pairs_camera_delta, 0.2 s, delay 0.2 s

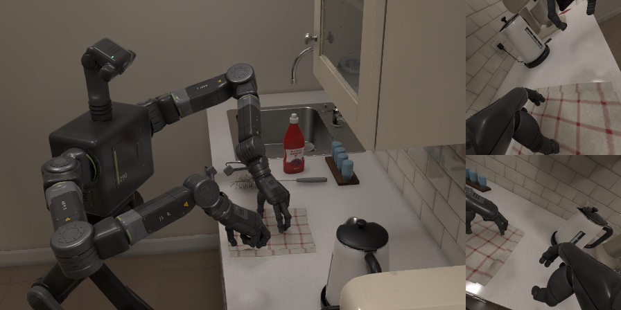R 35 224 1424, 3 78 62, 100 -2 -1, 47, tips 15 16 124, 23 78 125, 7 78 125, -10 40 66, -22 39 60. L 116 198 1657, 5 91 42, -62 -30 72, 83, tips 15 2 125, 24 -97 126, 7 -96 125, -10 -41 66, -21 -39 60. Base. Camera 1875, -4 -89 -45

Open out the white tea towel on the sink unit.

R: position x=+2 y=-2 z=+31 rotation rx=-0.6 ry=+0.7 rz=+0.7 grip=+1 thumb thumb_x=+0 thumb_y=+0 thumb_z=+0 index index_x=+0 index_y=+0 index_z=+0 middle middle_x=+0 middle_y=+0 middle_z=+0 little little_x=+0 little_y=+0 little_z=+0 | L: position x=+26 y=-1 z=-34 rotation rx=-3.3 ry=-14.3 rz=-5.6 grip=-31 thumb thumb_x=+0 thumb_y=-13 thumb_z=+0 index index_x=+0 index_y=+19 index_z=-1 middle middle_x=+0 middle_y=+18 middle_z=+0 ring ring_x=+0 ring_y=+0 ring_z=+0 little little_x=+0 little_y=+0 little_z=-1 | base forward=+0 left=+0 turn_left=+0.0
